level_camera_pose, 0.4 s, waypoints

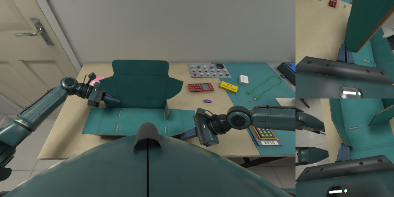R 151 502 193, -63 77 0, 1 0 100, 0. L -145 475 360, 90 44 -2, 0 -5 -100, 2. Base. Head 0 52. Camera 536, 0 79 62, 100 0 0
R538625298437577500501500600000 L464619340590544498500495400002 B500500500 E500500

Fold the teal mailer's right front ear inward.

R528621312437577501502500600000 L464621340588547498501495400001
